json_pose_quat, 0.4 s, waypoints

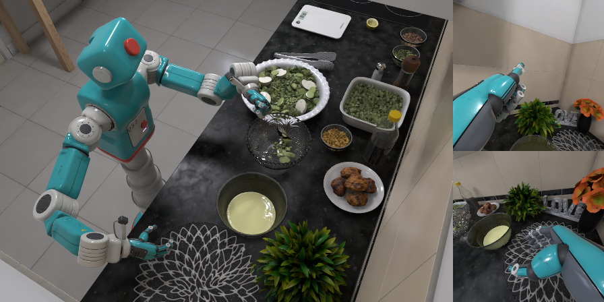R 385 -286 1100, 0 86 -50, 97 -13 -23, 41, tips 10 6 82, 14 56 82, 3 56 82, -8 56 81, -18 58 72. L 477 19 1241, 18 -93 -30, -93 -7 -36, 0, tips 36 -66 51, 15 -31 37, 3 -30 35, -9 -28 32, -20 -28 31. Camera 719 -502 1936, -31 49 -82, 88 48 -4
{"right": {"position": [0.385, -0.286, 1.100], "rotation": [0.396, -0.689, -0.526, -0.303], "gripper": 0.041, "thumb": [0.010, 0.006, 0.082], "index": [0.014, 0.056, 0.082], "middle": [0.003, 0.056, 0.082], "ring": [-0.008, 0.056, 0.081], "little": [-0.018, 0.058, 0.072]}, "left": {"position": [0.477, 0.019, 1.241], "rotation": [0.281, 0.514, -0.623, 0.519], "gripper": 0.000, "thumb": [0.036, -0.066, 0.051], "index": [0.015, -0.031, 0.037], "middle": [0.003, -0.030, 0.035], "ring": [-0.009, -0.028, 0.032], "little": [-0.020, -0.028, 0.031]}}

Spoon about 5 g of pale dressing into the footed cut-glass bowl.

{"right": {"thumb": [0.010, 0.005, 0.082], "index": [0.014, 0.055, 0.083]}, "left": {"position": [0.455, -0.009, 1.228], "rotation": [0.233, 0.503, -0.677, 0.484], "index": [0.016, -0.033, 0.037], "middle": [0.003, -0.033, 0.034], "ring": [-0.009, -0.031, 0.030], "little": [-0.020, -0.029, 0.030]}}
